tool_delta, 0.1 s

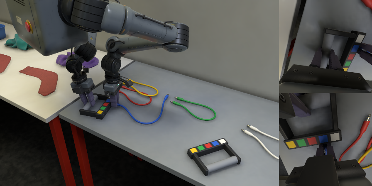R -143 767 1074, 0 100 0, 33 0 94, 13. L -267 769 1085, 20 98 -7, 92 -21 -32, 27. Base. Camera 1589, -2 55 83, 100 4 0

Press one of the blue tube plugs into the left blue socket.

R497501500500499500512 L500497499500500499473 B500500500
